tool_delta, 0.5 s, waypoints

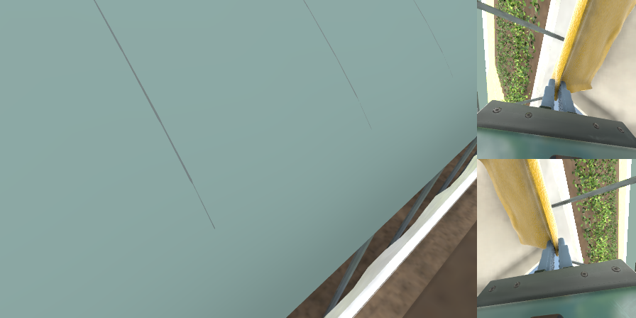R -264 881 515, 54 61 -58, 34 -79 -51, 9. L -122 880 629, 47 61 -63, -43 79 44, 9. Base. Camera 1065, 1 66 75, 100 -2 0

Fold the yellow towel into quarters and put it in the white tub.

R496500522490500500497 L497500521510500500496 B500500500
